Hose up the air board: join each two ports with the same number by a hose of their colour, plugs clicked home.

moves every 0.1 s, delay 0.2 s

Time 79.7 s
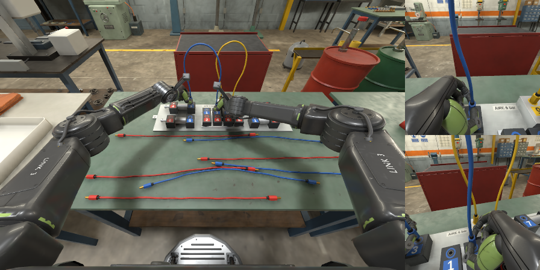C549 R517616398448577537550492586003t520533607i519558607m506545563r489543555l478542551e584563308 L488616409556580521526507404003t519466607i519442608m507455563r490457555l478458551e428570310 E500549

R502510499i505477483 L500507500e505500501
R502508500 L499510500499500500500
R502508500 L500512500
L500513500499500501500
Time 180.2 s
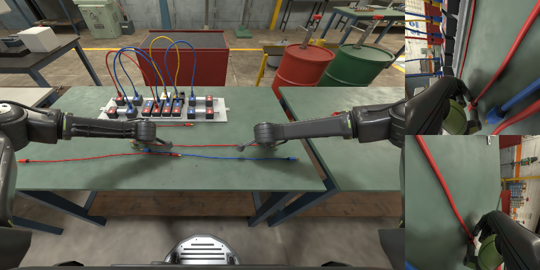C549 R578631352564577493499510600005t517532606i518562608m506543574r490540566l479539560e603548299 L426632353436576491502490401005t517468607i518439608m507457574r490460566l479461560e400552300 E500549

Rt501500500i500495500 Lt501496497i501505497m500500499r500500499l500500499
Rt501501499i501498499 Lt501490494i502511493m500500497r500500497l500500497
Rt501508496i502492496m500500498r500501498l500500498 Lt502485492i503515491l501500497
Rt502514492i503488492m500500497r500500497 L500501498m500500497r500500497
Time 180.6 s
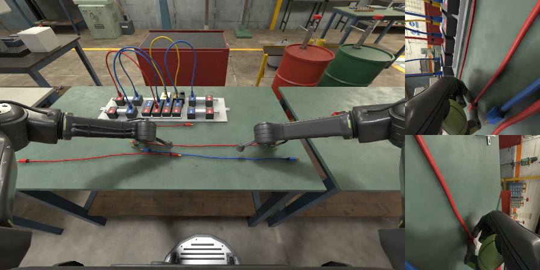C549 R578631352564577493499510600004t518532606i518560608m506543574r490540566l479539560e603548299 L426632353436576491502490401003t518467606i518441607m507457573r490460565l479461558e400552300 E500549

Rt502516491i503486492m500500497r500500497l501500497 Lt502484492i503515492m500500497r500500497l501499497
Rt502516491i502485492m500500497r500500497 Li502515492m500500497
R500502498i502486493m500500497r500500497l501501498 L500502498m500500497r500500497l500500498
Rm500500497r500500497l501500498 Lm500500497r500499497l500500498
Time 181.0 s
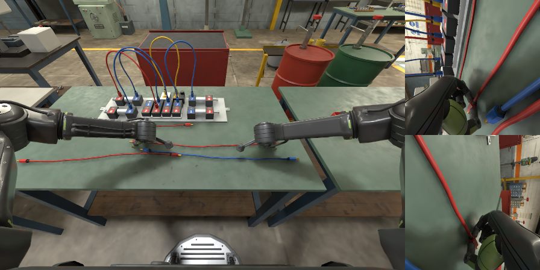C549 R578631352564577493499510599002t519533606i518559606m506543570r490540562l479539557e603548299 L427632353436576491502490401002t518467606i518442607m507457569r490460561l479460555e400552300 E500549

Rm500500497r500500497l500500498
Lt501483490m500500497r500499498l500499498
Rm500500497r500501497l500500498
R500501498t501519488i503484490m500500497l500501498 L499501498t502481488i504517489m500499498r500499499l500499499
R499495498500500501500t502521487i504482489 L500494498500500499500t502479486i504519487m500499498r500499499l500499499
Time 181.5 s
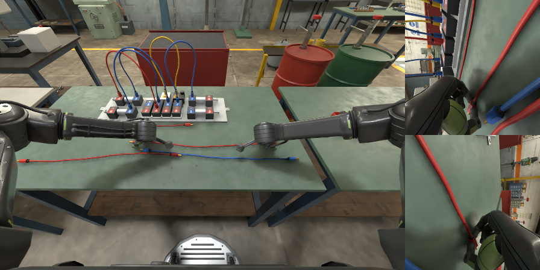C549 R578631352564577493499510599002t519534606i519559607m506543565r491541558l479540553e603548299 L427632353436576491502490401002t518467606i518442607m507457564r490459557l478459552e400552300 E500549

R497486498501500503500t502522486i504480488m500501498r499501499l500501499 L502485498501500497500t502477486i505521487
R494475499502501507500t501521487i503481489l500501499 L505474499502500493500t501479487i504519488m500499499r499499499l500499499
R493469499502502511500t501517490i503485492m500501498r500501499l500501498 L507468499502500488500t501483490i503516491m500499499r499499499
R492470499500503515500t500513492i502489494m500501498r500501498 L507469498500499484500t500487493i502512493m500499498r500499498l500499499e484485485
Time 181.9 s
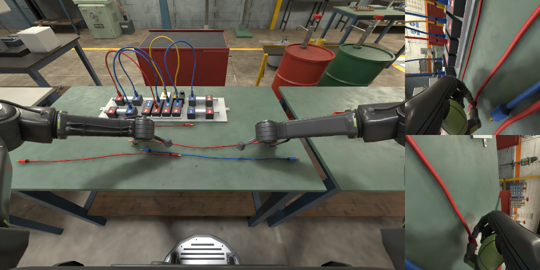C549 R577626351560580494499509600003t519534607i519558608m506544563r490541557l478541552e606545296 L428626352440580492501491400003t518466607i518442608m507455563r490458556l478458551e397549297 E500549

R492475499498503518500t500511493i501491495m500501499r500501499l500501499 L507474498498499482500t500489494i502510494m500500499r500499499
R492479499498503519500r499501500 L507478499498499482500
R493480499498503518500m500500501 L506481499498498482500m500500501
R492481499498503518500 L507481499498498481500
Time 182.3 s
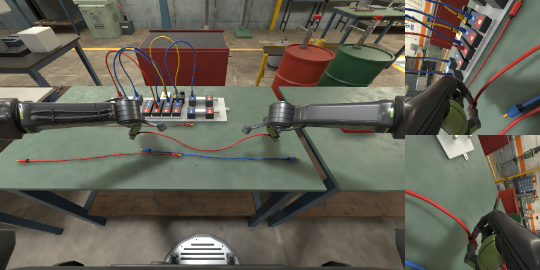C549 R572615351537592491501510600003t518534607i518558608m506545561r490543555l478542550e613541289 L432615352463592490500490401003t518466607i519442608m507455561r490457555l478457550e389544290 E500549

R491482499499503519500 L508481498498497481500
R489482499499504519500 L510482498499496482500
R488483499500506518500 L512484498500495482500
R486484499501507517500 L513485498501493482500e493500491
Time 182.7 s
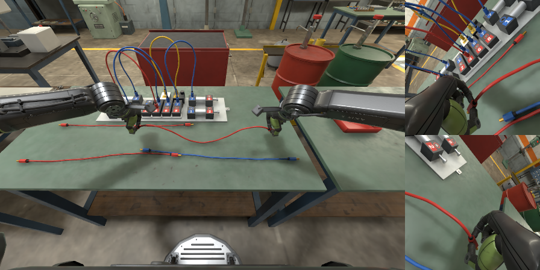C549 R567608351510599487502513599003t517534607i518558608m506545562r489543556l478542550e619540282 L437608352490599487502487401003t517466607i519442608m507455562r490457555l478457550e384544283 E500549

R485486498501508517500 L514485497501492483500e495499493
R483486498502509517500 L516485498502491483500e496500494
R482487498503510516500 L517487498503490484500
R481488498504511515500 L519487497504489485500
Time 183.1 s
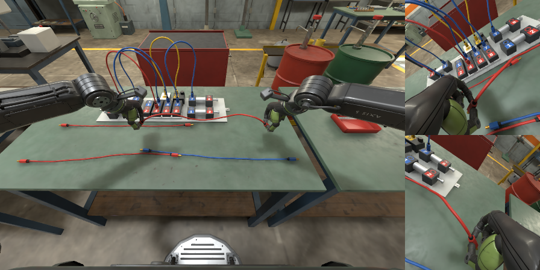C549 R558601351480597490513512598003t517534607i518558608m506545562r489543556l478542550e621541279 L445601351521597490512488401003t517466607i519442608m507455562r490457555l478457550e381544280 E500549

R479489498505511514500e501500499 L520489497505488486500
R478490498507512512500 L521491497507488488500
R477491499509513510500 L523492498508487490500
R476493498509514509500 L524493498509486490500
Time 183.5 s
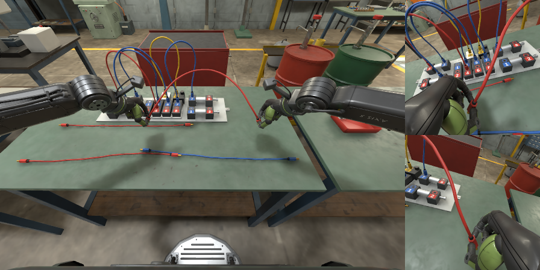C549 R548597351460592504528508596003t517534607i518558608m506545562r489543556l478542550e622542278 L455597351540592504527492404003t517466607i519442608m507455562r490457555l478457550e380546279 E500549

R477494498509514508500 L523494498509486491500
R480495498508512507500 L519495498508489493500
R485496499506509506500 L514496498506492495500
R492498499 L507497498503495497500
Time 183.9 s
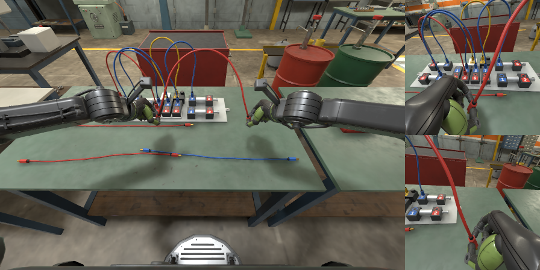C549 R539594351453585523545501589003t517534607i518558608m506545562r489543556l478542550e619545283 L464595351548585523544499410003t517466607i519442608m507455562r490457555l478457550e383548283 E500549

R497498499501501501500 L503498499
hold
hold
hold
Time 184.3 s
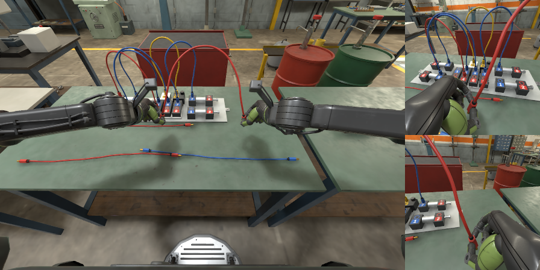C549 R537594351452584526547500588003t517534607i518558608m506545562r489543556l478542550e618545284 L466594352548584526547500412003t517466607i519442608m507455562r490457555l478457550e384549285 E500549

Lt502489494i501511493l501501501
R501499499
R501500499 L499500499
hold
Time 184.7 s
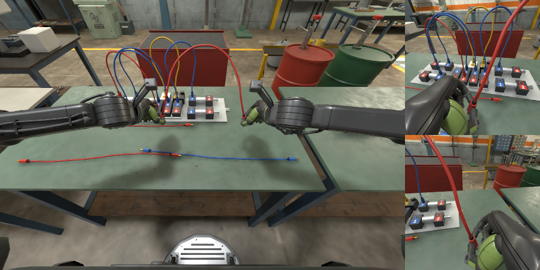C549 R538594351452584526547500588003t517534607i518558608m506545562r489543556l478542550e618545284 L466594352549584525547500412003t518467607i518442608m507455562r490457555l478458551e384549285 E500549

hold
hold
hold
hold
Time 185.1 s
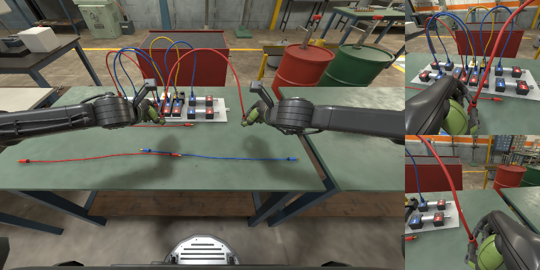C549 R538594351452584526547500588003t517534607i518558608m506545562r489543556l478542550e618545284 L465594352548584525547500412003t519467607i518442608m507455562r490457555l478458551e384549284 E500549

B502501500
B510508500
B522517501
B531525501
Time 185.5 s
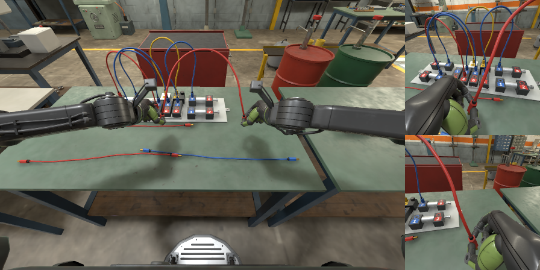C549 R537594352451583526547500588003t517534607i518558608m506545562r489543556l478542550e617546285 L465594352548584526547500412003t519467607i518442608m507455562r490457555l478458551e383549286 E500549

B534527501
R497500503 B529523501
B517514501
hold
